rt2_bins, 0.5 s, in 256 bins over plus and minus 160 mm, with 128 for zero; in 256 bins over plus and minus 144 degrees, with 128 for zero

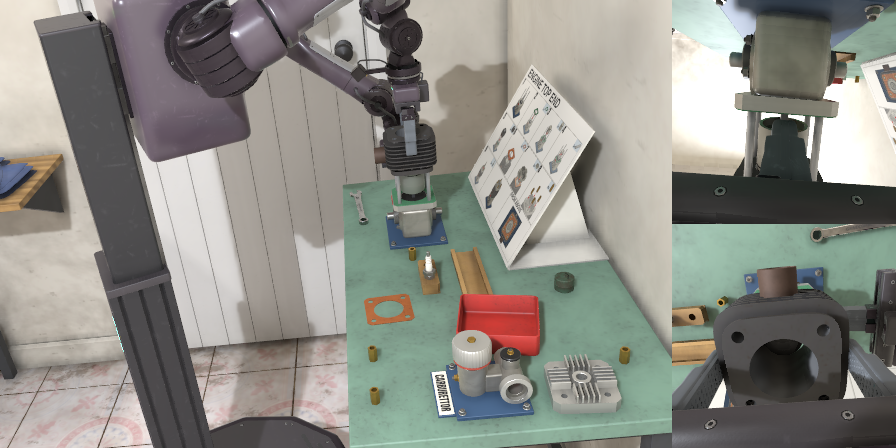R 471 -12 212, 0 -2 -100, 41 91 -2, 102. L 489 25 105, -39 -88 -26, 92 -40 0, 0. Base. Camera -162 -1216 755, 31 83 -47, 91 -41 -11

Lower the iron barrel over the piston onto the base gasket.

0 128 128 128 128 128 128 42 126 124 127 128 128 128 254 128 128 128
